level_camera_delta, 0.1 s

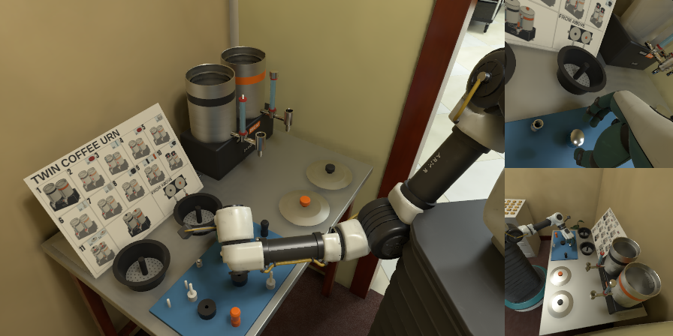R -66 772 618, 0 100 0, -18 0 98, 40, tips 15 19 125, 24 74 125, 6 74 125, -10 40 66, -22 39 59. Base. Camera 833, 0 64 77, 100 -1 0

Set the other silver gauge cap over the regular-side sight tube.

R500508501500500500499t500500500m500500500r500500500l500500500 B500500500
